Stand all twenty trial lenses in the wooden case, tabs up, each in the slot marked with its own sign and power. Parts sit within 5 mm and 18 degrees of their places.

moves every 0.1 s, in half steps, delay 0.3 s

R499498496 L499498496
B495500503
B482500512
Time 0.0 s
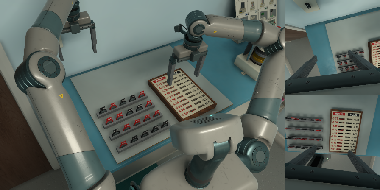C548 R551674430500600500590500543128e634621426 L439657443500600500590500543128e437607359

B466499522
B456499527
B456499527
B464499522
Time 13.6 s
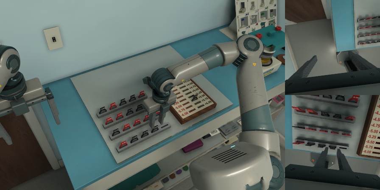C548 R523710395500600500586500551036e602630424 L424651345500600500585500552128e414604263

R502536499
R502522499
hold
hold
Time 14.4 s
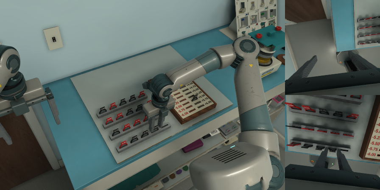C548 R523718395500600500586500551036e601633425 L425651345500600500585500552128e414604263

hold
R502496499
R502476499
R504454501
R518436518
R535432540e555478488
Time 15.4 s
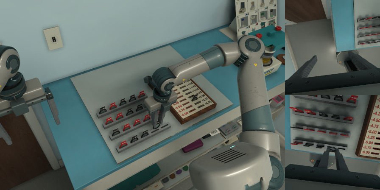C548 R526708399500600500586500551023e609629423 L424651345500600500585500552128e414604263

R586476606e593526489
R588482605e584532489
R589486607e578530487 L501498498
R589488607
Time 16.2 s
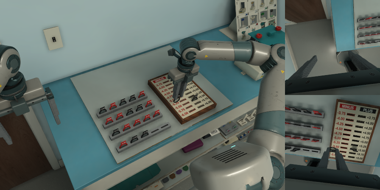C548 R552700432499600499586501551023e638638420 L425651345500600500585500552128e414604263

R556504569
R543504552
R526502530
hold
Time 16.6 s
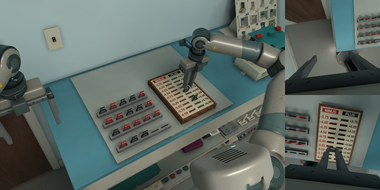C548 R565700448500600499586501551023e645642418 L425651345500600500585500552128e414605263

hold
R502498499
hold
hold
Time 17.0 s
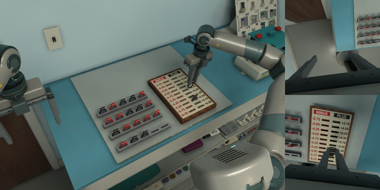C548 R569700453500600500586500551023e646643418 L425651345500600500585500552128e414604263

hold
hold
R499498496
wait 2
R499520496
R499542496
R499554496
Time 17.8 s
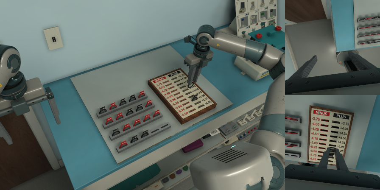C548 R569701453500600500586500551023e646643418 L425651345500600500585500552128e414604263

R499552496
R499548498
R501542498e499512504
R501536498
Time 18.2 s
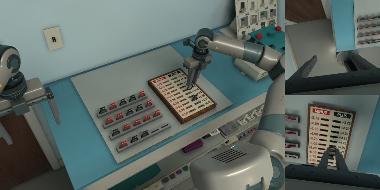C548 R569707453500600500586500551023e647646418 L425651345500600500585500552128e414604263

R501530498
hold
hold
hold
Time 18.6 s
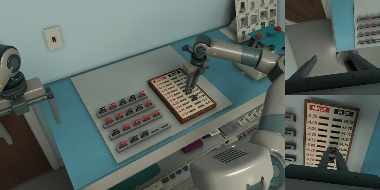C548 R569714453500600500586500551023e647648419 L425651345500600500585500552128e414604263

hold
hold
R499500498500500500513
hold
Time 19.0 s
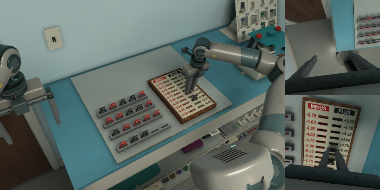C548 R569716453500600500586500551023e647649419 L425651345500600500585500552128e414604263

hold
R501498498
R501484498
R501462498
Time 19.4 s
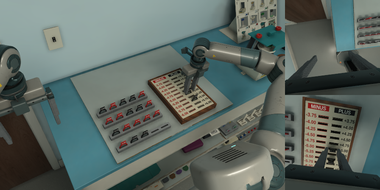C548 R569716453500600500586500551036e647649419 L425651345500600500585500552128e414604263

R489448485
R468450462
R445462435e465472508
R426478414e452468513
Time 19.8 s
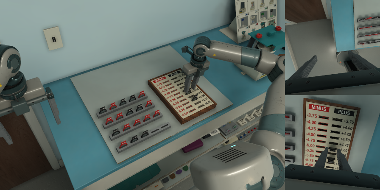C548 R569712452500600500586500551036e647647419 L425651345500600500585500552128e414604263

R416488402e440468516
R412494397e432468516
R411496393e426466516
R411498393
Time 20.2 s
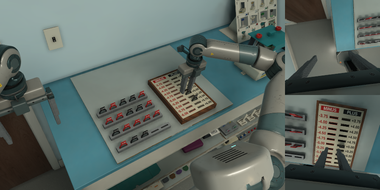C548 R558707441500600501586499551036e641642420 L425651345500600500585500552128e414604263

R409500394
R409502394
R409504394e397472512
R412506395e392470508
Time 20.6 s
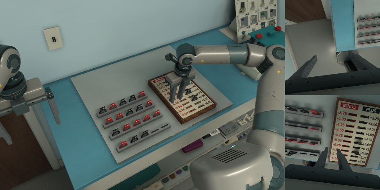C548 R544707425501600501586499551036e629637423 L425651345500600500585500552128e414604263

R411506393e388470503
R411508393e383474500
R415508398e384478495
R422510409e391482491
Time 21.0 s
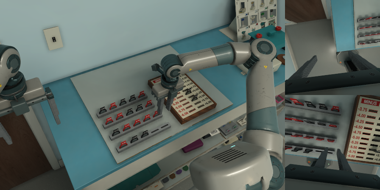C548 R527708406501600501586499551036e612632424 L425651345500600500585500552128e414604263

R435508424e407488490
R450506440e428492490
R468504457
R484502476
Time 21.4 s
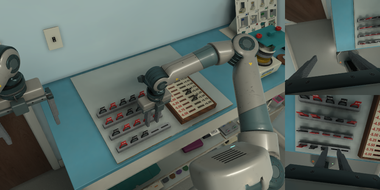C548 R516710393501600501586499551036e594628423 L424651345500600500585500552128e414604263

hold
hold
hold
hold
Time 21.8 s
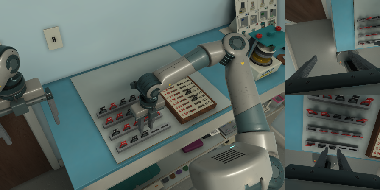C548 R511710388500600500586499551036e587627422 L424651345500600500585500552128e414604263

hold
hold
R504498501
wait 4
R502518501
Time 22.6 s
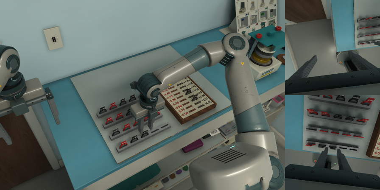C548 R512710388500600500586500551036e588627422 L424651345500600500585500552128e414604263

R502536501
R504544501
R504538501
hold
R502510499
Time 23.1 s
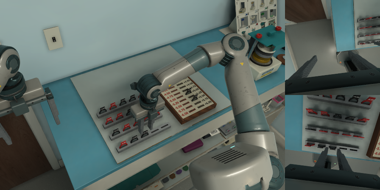C548 R512714389500600500586500551036e587630423 L424651345500600500585500552128e414604263

hold
hold
R502500499500500500464
hold
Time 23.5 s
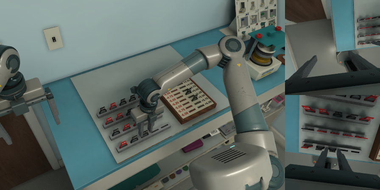C548 R512718389500600500586500551036e587632424 L424651345500600500585500552128e414604263

hold
hold
R504496499
R504476499
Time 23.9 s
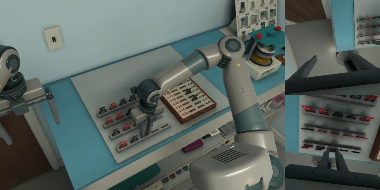C548 R512718389500600500586500551023e586632424 L424651345500600500585500552128e414604263

R506454500e514474492
R523438514
R547436532
R574444551
R592454564e616502503
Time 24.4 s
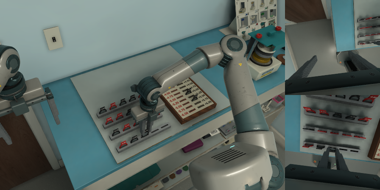C548 R513712389500600500586500551023e589628423 L424651345500600500585500552128e414604263

R604464573e628510501
R609470576e629516497
R609474576e627524493
R610476575e624528488
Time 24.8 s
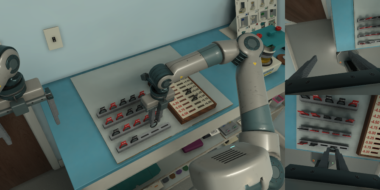C548 R525704398500600500586500552023e606628423 L425651345500600500585500552128e414604263

R611480577e618532483
R611482577e613536480
R611486577e608538478
R611490577e603542475
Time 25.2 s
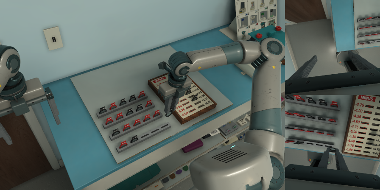C548 R545700412500600500586501552023e627632421 L425651345500600500585500552128e414604263

R611494577e594540472
R609498578
R601500572
R590504563
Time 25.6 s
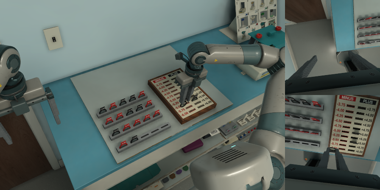C548 R560699424500600500586501552023e645639417 L425651345500600500585500552128e414604263

R571506549
R553506536
R532504522
hold
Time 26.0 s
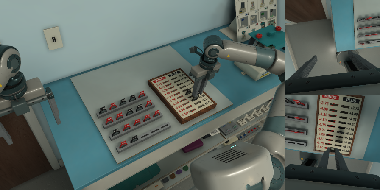C548 R575700434500600500586501551023e657645413 L425651345500600500585500552128e414604263

hold
hold
hold
hold
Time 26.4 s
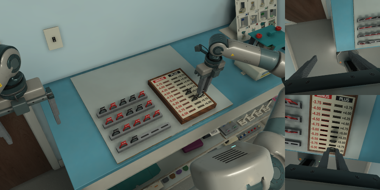C548 R579700437500600500586500551023e659647411 L425651345500600500585500552128e414604263

hold
R499498496
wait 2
R499522496
R498544494e502510501
R499556496
R499552496
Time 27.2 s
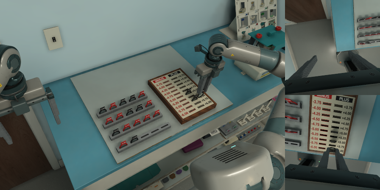C548 R579701437500600500586500551023e659647412 L425651345500600500585500552128e414604263

R501546498
R501542498
R501536498
R501530498
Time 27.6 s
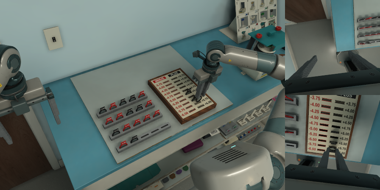C548 R579710437500600500586500551023e659650412 L425651345500600500585500552128e414604263

hold
hold
R499502498
hold
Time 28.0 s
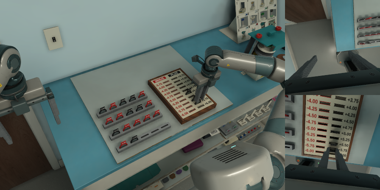C548 R579715437500600500586500551023e660652412 L425651345500600500585500552128e414604263

hold
hold
R499500498500500500513
hold
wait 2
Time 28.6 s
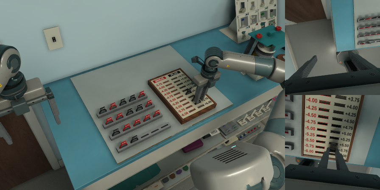C548 R579716437500600500586500551032e660652412 L425651345500600500585500552128e414604263

R501492498
R501474498
R496454495
R470448476e476468509
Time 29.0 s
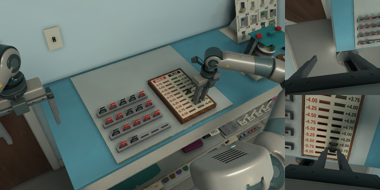C548 R579716437500600500586500551036e660652412 L425651345500600500585500552128e414604263

R441456455e452460521
R409470434500500500500e428450530
R390482420
R382490413
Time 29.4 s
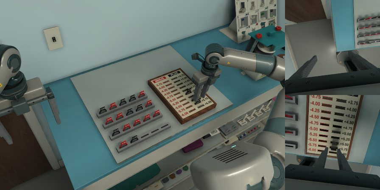C548 R573708433500600500586500551036e657648413 L425651345500600500585500552128e414604263

R378496407
R375498406e373456536
R375500406e365454530
R376502408e358454522
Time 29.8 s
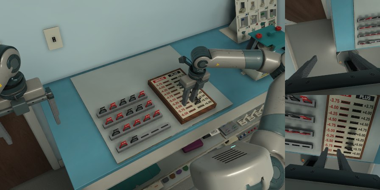C548 R557707422501600501586499551036e641641419 L425651345500600500585500552128e414604263

R376504408e355460517
R376504408e350466510 L501498498
R376506408e346472503
R376508408e346476494
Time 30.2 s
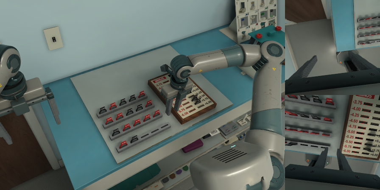C548 R537707407501600501586499551036e619633423 L425651345500600500585500552128e414604263

R379508409e345482486
R387508415e358486480
R400508424e377492479
R421508440e402498480
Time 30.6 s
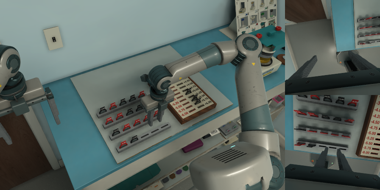C548 R517709393501600500586499551036e594628423 L424651345500600500585500552128e414604263

R441506455e428500484
R465504473
hold
hold
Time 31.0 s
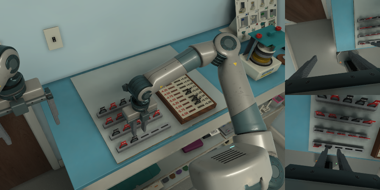C548 R501710382501600500586499551036e576626420 L424651345500600500585500552128e414604263

hold
hold
hold
hold
R504498499
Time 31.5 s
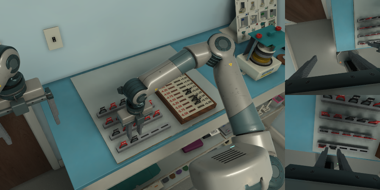C548 R500710381500600500586500551036e574626419 L424651345500600500585500552128e414604263

R506498500
hold
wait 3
R502518501
R503536503
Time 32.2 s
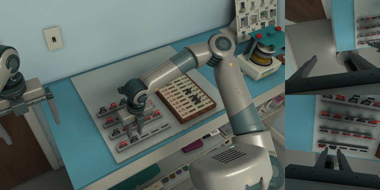C548 R500710381500600500586500551036e574626419 L424651345500600500585500552128e414604263

R505542503
R502536501
R502522499
hold
hold
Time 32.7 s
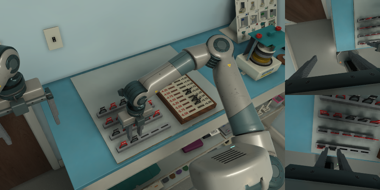C548 R500715382500600500586500551036e573630420 L424651345500600500585500552128e414604263

hold
R504498499500500500464
hold
hold
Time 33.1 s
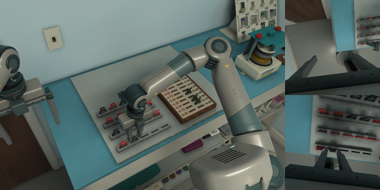C548 R500718382500600500586500551036e573631421 L424651345500600500585500552128e414604263

hold
R502494499
R502476499
R506452505
R517434522e537470497
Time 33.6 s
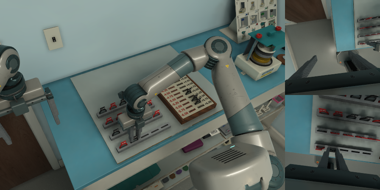C548 R500717382500600500586500551023e573631421 L424651345500600500585500552128e414604263

R534426544e561472502
R554432576e589484511
R571444598e606500518
R583458615e615512520
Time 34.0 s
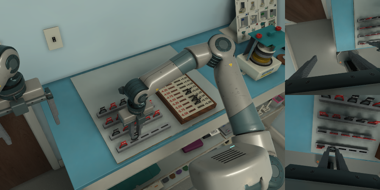C548 R502709385500600500586500551023e578626420 L424651345500600500585500552128e414604263

R587468622e614520518
R588478624e611524515
R588484626e603528511
R588488626e598532508
